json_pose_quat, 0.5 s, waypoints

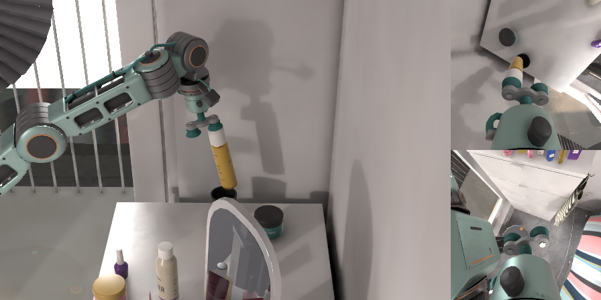R 378 -77 239, 9 56 -82, 99 -17 -1, 40. L 378 768 249, 9 13 -99, -50 -85 -16, 0. Camera 1395 -118 1091, -61 57 -55, 69 73 -1
{"right": {"position": [0.378, -0.077, 0.239], "rotation": [0.196, -0.731, -0.614, -0.223], "gripper": 0.040}, "left": {"position": [0.378, 0.768, 0.249], "rotation": [0.076, -0.962, 0.262, -0.025], "gripper": 0.000}}

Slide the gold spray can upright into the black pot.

{"right": {"position": [0.377, -0.078, 0.239]}, "left": {"position": [0.374, 0.759, 0.250], "rotation": [0.032, -0.964, 0.264, -0.013]}}
